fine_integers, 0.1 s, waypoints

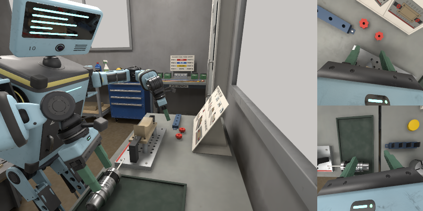R 479 -329 191, 38 6 -92, 18 -98 1, 78. L 557 265 126, 31 9 -95, 28 -96 0, 58. Base. Camera 714 -667 508, -21 93 -32, 98 21 -2
47902,-32872,19135,-30392,-2821,-6145,7792,55653,26503,12623,-30210,-4226,-5012,5784,0,0,0

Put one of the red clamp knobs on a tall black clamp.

47890,-32833,19118,-30394,-2821,-6139,7792,58603,26241,10486,-31078,789,-5414,5784,27,-6,2
